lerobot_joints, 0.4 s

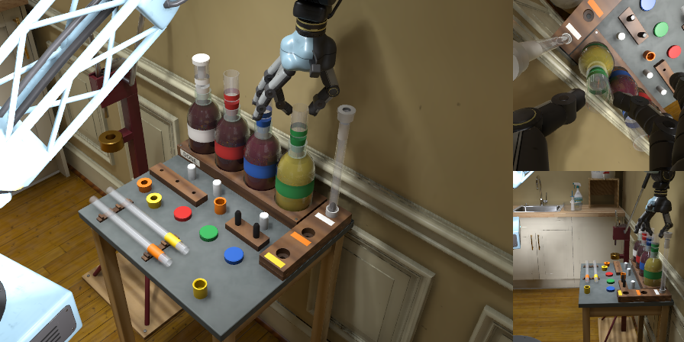R joints 32 46 32 81 -24 61 -116, 813 -159 305, -1 3 -100, -50 86 4, 30, tips 0 -27 174, 30 96 176, 0 26 177, -30 95 176. Torso joints 556. Camera -108 -548 935, 68 37 -63, 49 -87 1
{"j1.pos": 32.2, "j2.pos": 46.0, "j3.pos": 32.0, "j4.pos": 81.3, "j5.pos": -23.8, "j6.pos": 60.8, "j7.pos": -116.4, "grip.pos": 20, "thumb_x.pos": 0.0, "thumb_y.pos": -27.0, "thumb_z.pos": 174.3, "index_x.pos": 30.3, "index_y.pos": 95.8, "index_z.pos": 175.7, "middle_x.pos": 0.0, "middle_y.pos": 26.5, "middle_z.pos": 176.5, "ring_x.pos": -30.3, "ring_y.pos": 95.2, "ring_z.pos": 176.3, "t1.pos": 556.2}

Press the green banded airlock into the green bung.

{"j1.pos": 32.3, "j2.pos": 45.7, "j3.pos": 32.1, "j4.pos": 81.6, "j5.pos": -23.8, "j6.pos": 60.8, "j7.pos": -116.5, "grip.pos": 22, "thumb_x.pos": 0.0, "thumb_y.pos": -28.1, "thumb_z.pos": 174.4, "index_x.pos": 30.3, "index_y.pos": 95.6, "index_z.pos": 175.9, "middle_x.pos": 0.0, "middle_y.pos": 27.4, "middle_z.pos": 177.4, "ring_x.pos": -30.3, "ring_y.pos": 95.1, "ring_z.pos": 176.4, "t1.pos": 556.3}
